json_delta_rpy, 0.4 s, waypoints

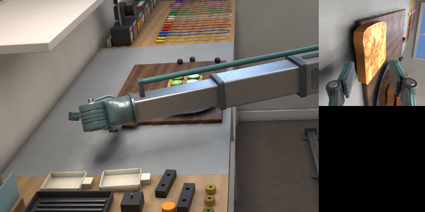R 857 114 906, 1 -91 -42, 0 -42 91, 50. Base. Camera 446 1508 1538, 18 -90 -39, -98 -15 -10

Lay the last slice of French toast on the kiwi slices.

{"arm": {"position": {"x": 0.5, "y": 6.3, "z": -16.1}, "rotation": {"roll": -11.4, "pitch": -0.3, "yaw": 0.1}}, "base": {"forward": 0.0, "left": -0.2, "turn_left": 0.0}}
